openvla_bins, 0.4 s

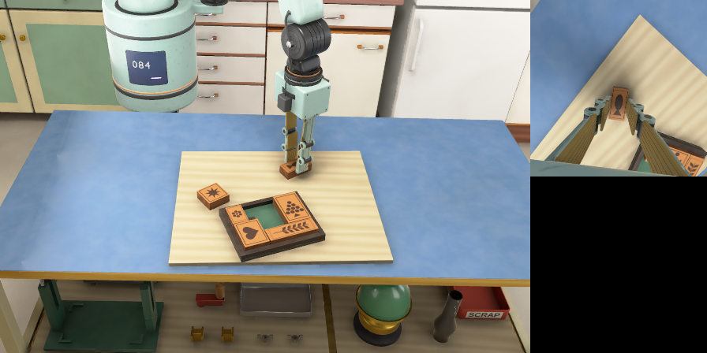R 83 -46 1470, -3 79 62, 56 52 -64, 37. Camera 924, 3 -79 -62

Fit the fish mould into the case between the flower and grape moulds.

126 113 110 128 129 129 41
